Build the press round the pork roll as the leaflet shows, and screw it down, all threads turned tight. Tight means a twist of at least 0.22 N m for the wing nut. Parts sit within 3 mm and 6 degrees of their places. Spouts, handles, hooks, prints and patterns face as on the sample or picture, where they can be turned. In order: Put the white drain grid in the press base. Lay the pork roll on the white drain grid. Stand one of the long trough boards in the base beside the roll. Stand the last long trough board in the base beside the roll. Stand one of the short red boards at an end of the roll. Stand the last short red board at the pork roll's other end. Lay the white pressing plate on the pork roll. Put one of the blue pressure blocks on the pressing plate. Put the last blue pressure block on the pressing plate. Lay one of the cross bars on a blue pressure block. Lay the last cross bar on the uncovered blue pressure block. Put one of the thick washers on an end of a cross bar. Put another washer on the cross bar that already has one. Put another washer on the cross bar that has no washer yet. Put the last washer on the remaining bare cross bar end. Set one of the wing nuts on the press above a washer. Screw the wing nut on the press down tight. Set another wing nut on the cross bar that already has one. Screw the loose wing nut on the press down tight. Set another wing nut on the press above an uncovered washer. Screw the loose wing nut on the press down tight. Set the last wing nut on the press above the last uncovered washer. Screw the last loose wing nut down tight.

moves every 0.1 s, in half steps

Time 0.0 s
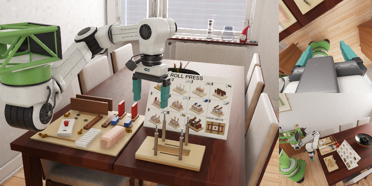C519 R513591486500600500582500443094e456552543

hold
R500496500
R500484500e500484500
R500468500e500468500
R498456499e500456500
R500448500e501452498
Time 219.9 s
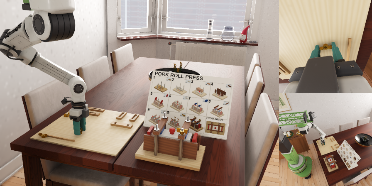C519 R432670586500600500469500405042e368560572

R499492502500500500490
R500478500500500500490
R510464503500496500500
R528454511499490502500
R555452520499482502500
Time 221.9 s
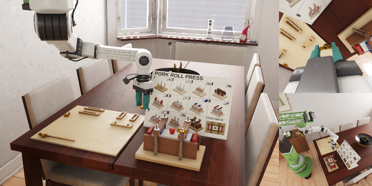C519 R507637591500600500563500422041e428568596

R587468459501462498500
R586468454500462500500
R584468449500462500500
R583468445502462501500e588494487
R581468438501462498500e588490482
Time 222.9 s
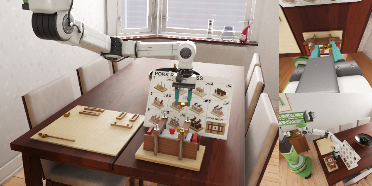C519 R552621560500600500599500483041e474566586

R533512462501484498500
R514524482500492500500
R504524495
R501514498
R500504500501500498500
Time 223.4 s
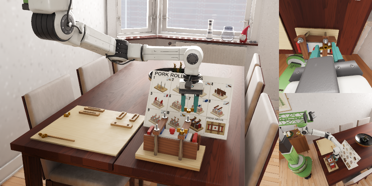C519 R556626555499600500600501491041e479568582

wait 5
R500498500
hold
hold
R498498499
hold
R500500500
R500512500
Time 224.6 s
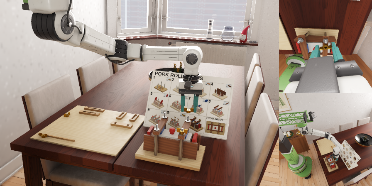C519 R556626555500600501600500491041e478568582

R501524498
R499532497
R501532498
R500526500
R500518500500506500500
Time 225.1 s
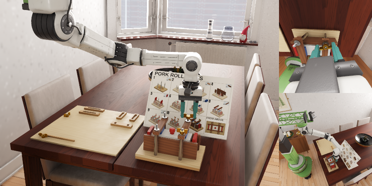C519 R556633555500600501600500491041e478572580

R500508500500532500500e503492503
R500502500500562500500e504484506
R498500499500588500500
R498500499500604500500e506478508
R498500499500612500500
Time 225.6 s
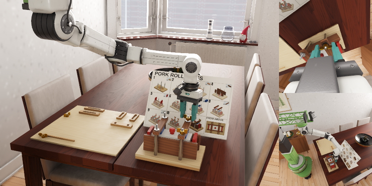C519 R556634555500600500577500436041e478568582

R500500500500612500500
R500500500500600500500e506482506
R500500500500584500500
R500500500500558500500
R500500500500534500500
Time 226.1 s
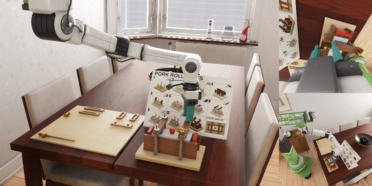C519 R556634555500600500506500400041e479564583

R500500500500516500500
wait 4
R500500500500500500511
hold
hold
hold
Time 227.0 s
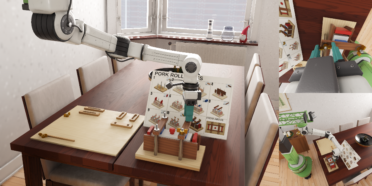C519 R556634555500600500499500400042e479564583

hold
hold
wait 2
R496492499
R490480499
R481474506
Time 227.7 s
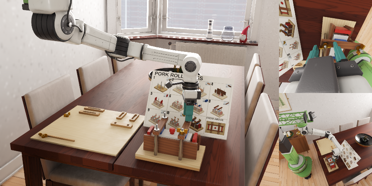C519 R555633555500600500499500400052e479563584

R471482518
R472494529e468492521
R479504539
R493506542
R502506539
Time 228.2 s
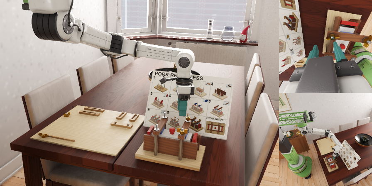C519 R550631563500600500499500400052e472562588

R519504527
R534502517
R547500505
R553498498
R544500487
